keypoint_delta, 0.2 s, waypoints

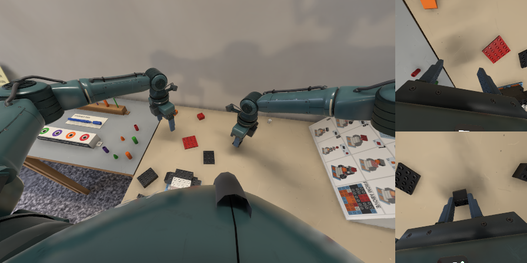R 178 516 379, 0 100 1, 63 0 77, 31. L -140 473 448, 0 100 -1, 71 -1 -70, 81. Base. Head 10 50. Camera 562, 0 76 64, 100 0 0

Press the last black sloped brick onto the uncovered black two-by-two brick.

R478477479525500519477501479 L501500499498500501499499501 B499500500
